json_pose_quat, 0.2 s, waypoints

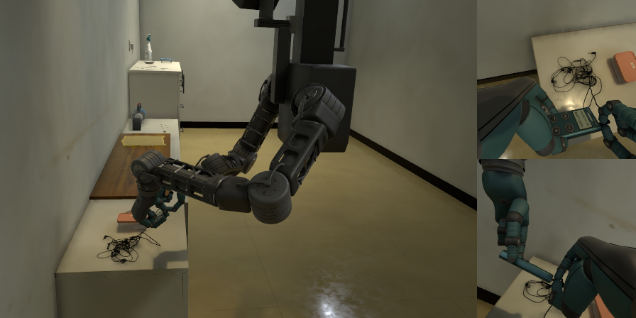R 479 80 149, 37 23 -90, 93 -4 37, 0, tips 18 38 106, 19 54 108, 6 45 63, -10 43 56. L 492 160 160, -54 -46 -70, -77 -6 63, 25, tips 13 -20 124, 15 -75 125, 6 -45 62, -10 -43 56. Base. Camera 452 1412 715, -15 -95 -28, -99 15 4
{"right": {"position": [0.479, 0.080, 0.149], "rotation": [0.051, 0.688, 0.689, 0.220], "gripper": 0.000, "thumb": [0.018, 0.038, 0.106], "index": [0.019, 0.054, 0.108], "middle": [0.006, 0.045, 0.063], "ring": [-0.010, 0.043, 0.056]}, "left": {"position": [0.492, 0.160, 0.160], "rotation": [0.379, 0.723, -0.573, -0.075], "gripper": 0.025, "thumb": [0.013, -0.020, 0.124], "index": [0.015, -0.075, 0.125], "middle": [0.006, -0.045, 0.062], "ring": [-0.010, -0.043, 0.056]}, "base": [0.000, 0.000, 0.000]}

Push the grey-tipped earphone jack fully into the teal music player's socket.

{"right": {"position": [0.482, 0.084, 0.151], "rotation": [0.119, 0.669, 0.677, 0.281], "thumb": [0.022, 0.062, 0.088], "index": [0.025, 0.031, 0.088]}, "left": {"position": [0.489, 0.156, 0.158], "rotation": [0.432, 0.716, -0.528, -0.149], "gripper": 0.010, "thumb": [0.019, -0.045, 0.117], "index": [0.018, -0.049, 0.118], "middle": [0.006, -0.045, 0.063], "ring": [-0.010, -0.043, 0.055]}}
